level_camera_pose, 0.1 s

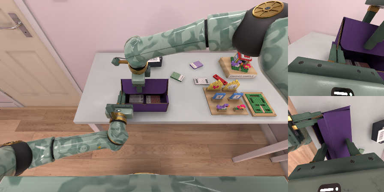R -20 454 387, 1 98 20, -1 -20 98, 61. L -101 499 362, 2 3 100, 100 2 -2, 2. Base. Head 0 55. Camera 612, 0 82 57, 100 0 0
R495614347501598520499480598061 L475625340502503600600502498002 B500500500 E500500

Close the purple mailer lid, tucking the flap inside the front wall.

R495614347501597523499477597057 L475625340502503600600502498020
